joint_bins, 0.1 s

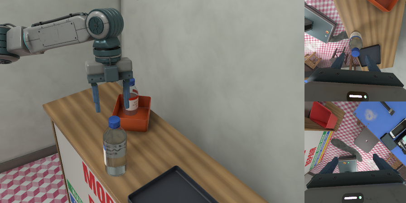R joints 48 0 68 0 -115 0, 725 -239 219, 0 0 -100, 0 -100 0, 110. L joints 16 54 99 68 -101 131, 526 497 238, 13 -22 -97, 87 50 0, 66. Torso joints 916. Camera 741 -41 667, -16 80 -58, 97 23 5

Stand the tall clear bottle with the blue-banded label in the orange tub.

128 128 128 128 128 128 255 128 124 126 124 128 126 152 128
